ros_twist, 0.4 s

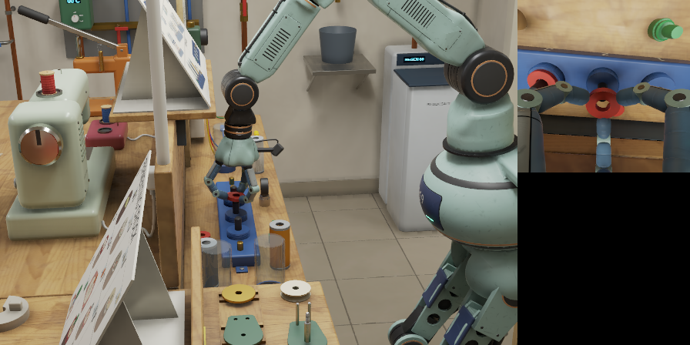R 519 25 50, 6 -1 -100, 44 90 2, 34, tips 0 -27 132, 21 12 132, -21 12 132. Base. Camera 603 1614 747, -8 -93 -37, -100 9 -2

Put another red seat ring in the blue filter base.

twist: {linear: {x: -0.002, y: -0.002, z: -0.005}, angular: {x: 0.01, y: -0.01, z: 0.00}}
gripper: {position: 0.019}
thumb: {thumb_x: 0.000, thumb_y: 0.000, thumb_z: 0.000}
index: {index_x: 0.000, index_y: 0.000, index_z: 0.000}
middle: {middle_x: 0.000, middle_y: 0.000, middle_z: 0.000}
cmd_vel: {linear: {x: 0.000, y: 0.000}, angular: {z: 0.000}}
